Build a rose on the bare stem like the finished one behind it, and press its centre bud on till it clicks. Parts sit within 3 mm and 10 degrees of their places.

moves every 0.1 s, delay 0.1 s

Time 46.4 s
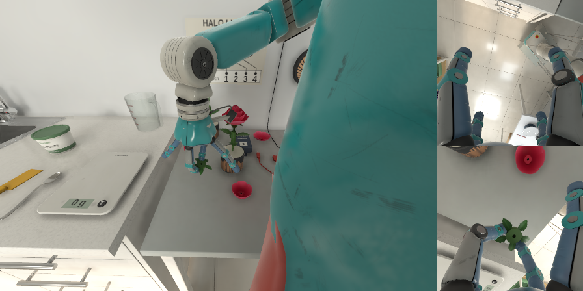C533 R486554322500600500471500404015t500485623i591500613m500514624r410500613e542480363 L401465225500600500551500586126t500573623i573500623m500427623r427500623e400440159 E441534

R486467544500505500500
R487468545501505500500
R488468545501506500500
R490470546500506500500
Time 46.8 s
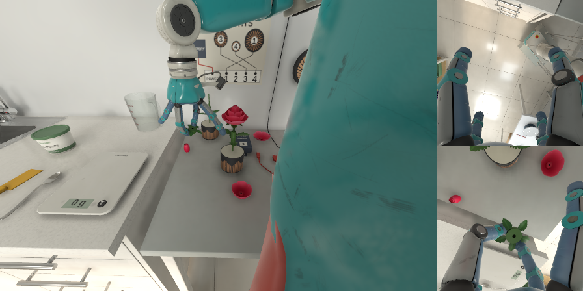C533 R480542339500600500465500407015t500485623i591500613m500514624r410500613e545472363 L401465225500600500551500586126t500573623i573500623m500427623r427500623e400440159 E441534

R492474549500505500500
R496480552501505500500
R500487553501506500500
R503492555501506500500
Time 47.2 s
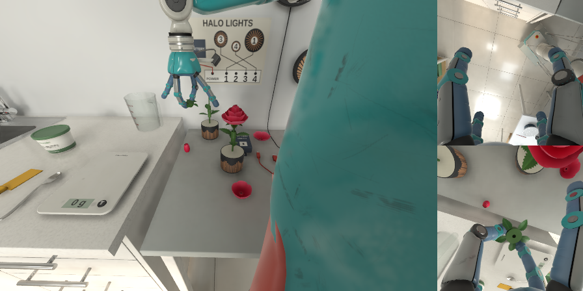C533 R477532363500600500456500410015t500485623i591500613m500514624r410500613e548466363 L401465225500600500551500586126t500573623i573500623m500427623r427500623e400440159 E441534

R506497555500506500500
R508500555500505500500
R509501554501505500500e491502501
R509502554501506500500
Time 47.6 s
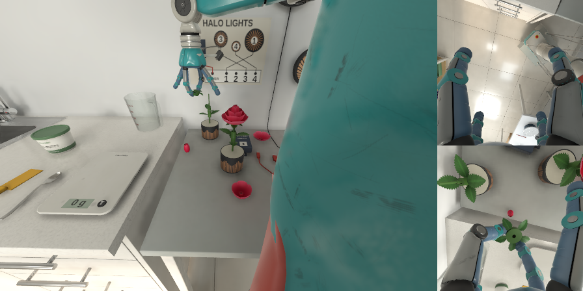C533 R479532384500600499450499414015t500485623i591500613m500514624r410500613e547467363 L401465225500600500551500586126t500573623i573500623m500427623r427500623e400440159 E441534

R508501554501506500500
R508501548501505500500
R506500536501503500500
R504500522501502500500
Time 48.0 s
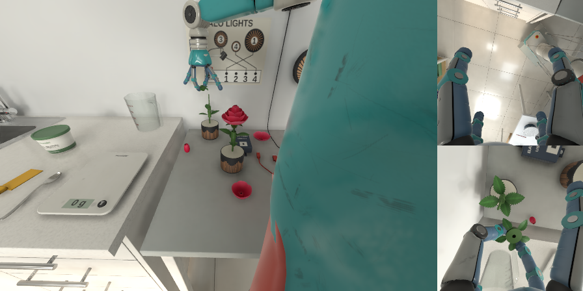C533 R482533406500600499443499418015t500485623i591500613m500514624r410500613e540470363 L401465225500600500551500586126t500573623i573500623m500427623r427500623e400440159 E441534

R502499509
R501498502
hold
hold
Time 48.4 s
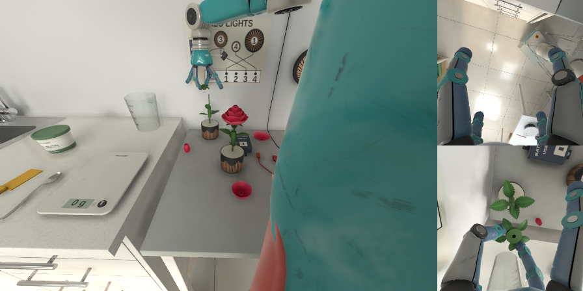C533 R482533410500600500442500418015t500485623i591500613m500514624r410500613e537471363 L401465225500600500551500586126t500573623i573500623m500427623r427500623e400440159 E441534

R503500500499498498500
R505502500497495496500
R507504501496492494500
R509505501495490493500
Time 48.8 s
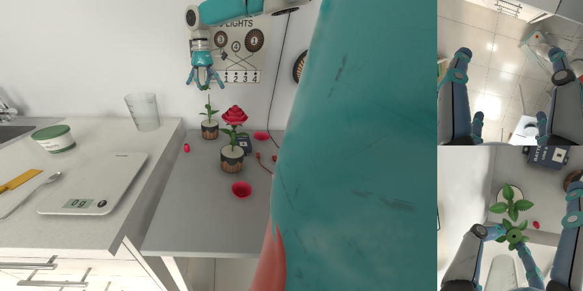C533 R483534410504600497446500416015t500485623i591500613m500514624r410500613e535472363 L401465225500600500551500586126t500573623i573500623m500427623r427500623e400440159 E441534

R508505501495491494500
R506504501496494495500
R504504500498497497500
R502505499
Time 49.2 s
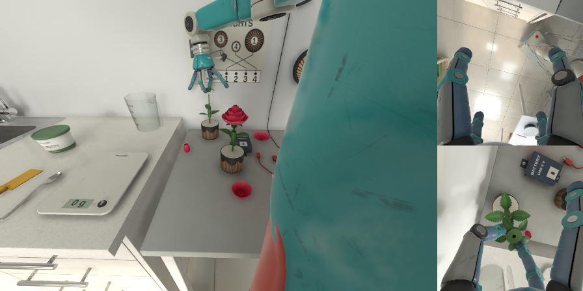C533 R486536411513599492456498410015t500485623i591500613m500514624r410500613e528475362 L401465225500600500551500586126t500573623i573500623m500427623r427500623e400440159 E441534

R501506499
R501506500
R501509500
R501512499
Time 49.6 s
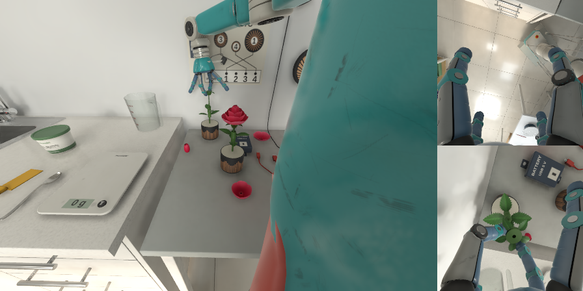C533 R486540411513599492456498410014t500486623i591500613m500514623r410500613e527476361 L401465225500600500551500586126t500573623i573500623m500427623r427500623e400440159 E441534

R501515499i499500501m500497499r498500498
R501516500
R501513500t500501501i506500495m500499501r494500495
R500509499t500503501i506500495m500497501
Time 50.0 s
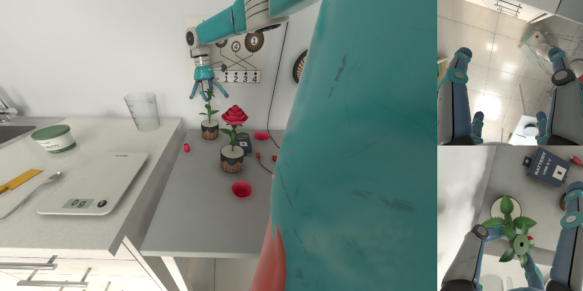C533 R486547411513599492456498410009t500488622i591500613m500510622r410500614e525481360 L401465225500600500551500586126t500573623i573500623m500427623r427500623e400440159 E441534

R501504499t500503501
Rt500505500m500495500
R501498500t500505500m500495500
Rt500505500m500495500
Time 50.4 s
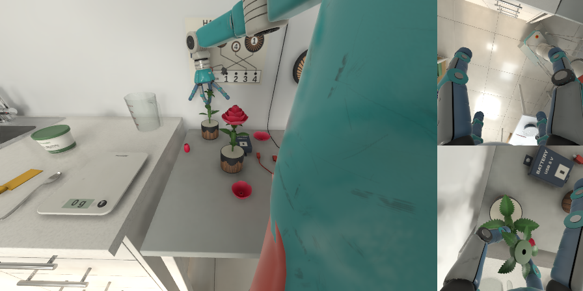C533 R486549411513599492456498410001t500493623i596500609m500507624r404500609e525482360 L401465225500600500551500586126t500573623i573500623m500427623r427500623e400440159 E441534

Rt500501500m500498499
R499498500501500501500t500501499m500498498
R495498501502501503500t500500499m500500499
R491496502504503506500t500498500m500503501
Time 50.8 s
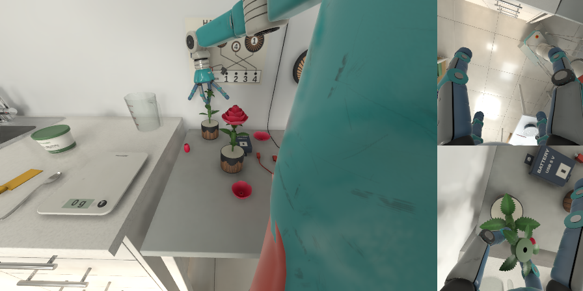C533 R485548411511599493456499410000t500494623i596500609m500505623r404500609e525481360 L401465225500600500551500586126t500573623i573500623m500427623r427500623e400440159 E441534

R486492502505504508500t500496500m500506501
R485487502506503508500
R490477502504502506500m500503500
R496467501
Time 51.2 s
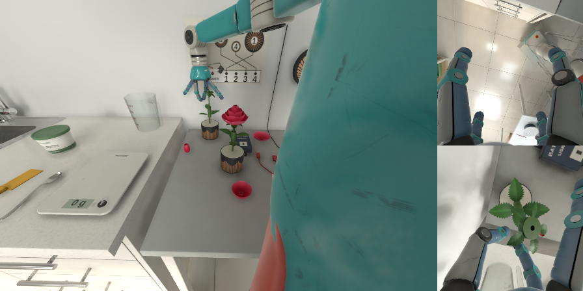C533 R479545412501600500452500412006t500490623i596500609m500510624r404500609e528480361 L401465225501600500551500586126t500573623i573500623m500427623r427500623e400440159 E441534

R499463500
R503469499
R510483497
R517496496
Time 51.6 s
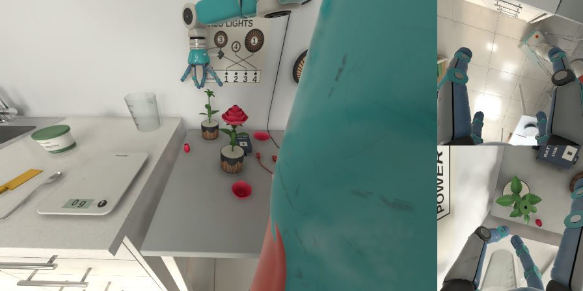C533 R481531412500600500452500412007t500490623i596500608m500510624r404500609e534472363 L401465225501600500551500586126t500573623i573500623m500427623r427500623e400440159 E441534

R519501496
R515500497
R508499497
hold
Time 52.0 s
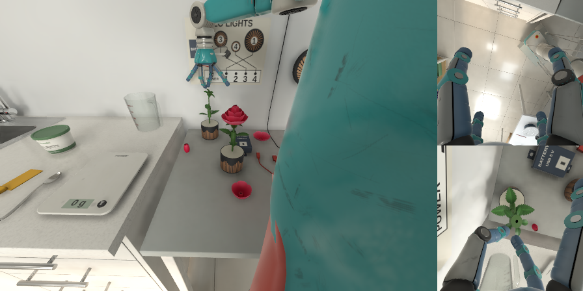C533 R486532411500600500452500412007t500490623i596500608m500510624r404500609e541472363 L401465225500600500551500586126t500573623i573500623m500427623r427500623e400440159 E441534

hold
R501499500
hold
R501501499
